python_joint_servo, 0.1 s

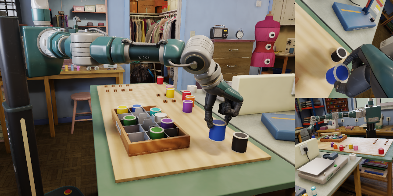R joints 82 100 -83 38 119 -66 -52, 261 -816 121, -1 0 -100, 96 -28 -1, 25, tips 15 19 124, 15 74 125, 7 44 66, -10 40 59, -21 39 54. Torso joints 689. Base. Camera -282 -1132 369, 63 72 -29, 76 -65 1
arm.servo_j([1.428, 1.741, -1.446, 0.660, 2.085, -1.144, -0.902])
arm.gripper.move(0.025)
arm.move_thumb(0.015, 0.019, 0.124)
arm.move_index(0.015, 0.074, 0.125)
arm.move_middle(0.007, 0.044, 0.066)
arm.move_ring(-0.010, 0.040, 0.059)
arm.move_little(-0.021, 0.039, 0.054)
torso.move(0.689)
base.move(0.000, 0.000, 0.000)

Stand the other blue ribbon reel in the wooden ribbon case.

arm.servo_j([1.441, 1.887, -1.396, 0.872, 2.076, -1.233, -0.950])
arm.gripper.move(0.010)
arm.move_thumb(0.016, 0.039, 0.120)
arm.move_index(0.017, 0.054, 0.120)
arm.move_middle(0.007, 0.044, 0.064)
arm.move_ring(-0.010, 0.041, 0.057)
arm.move_little(-0.021, 0.040, 0.052)
